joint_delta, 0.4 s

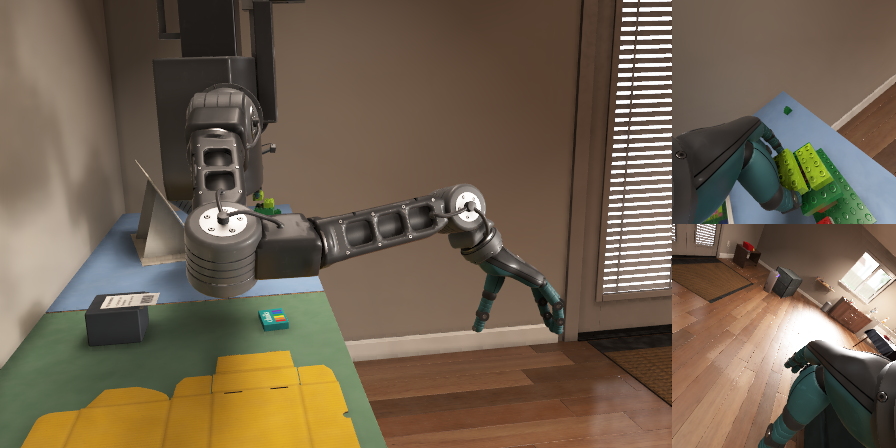R joints 0 65 -6 114 48 -61 28, 506 -407 927, 0 0 -100, 100 0 0, 96, tips 15 -12 123, 21 106 124, 4 106 125, -13 107 122. L joints -37 18 85 106 28 -80 24, 9 790 933, 1 0 -100, -1 -100 0, 38, tips 15 -11 124, 15 -85 125, 6 -44 63, -10 -43 56. Torso joints 455. Base. Camera 188 -1369 1334, 4 97 -23, 100 -4 -3

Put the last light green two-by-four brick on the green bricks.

Rt500500500 L506495483482485523498485t501485498i501515499m500500500r500500500 B500500500
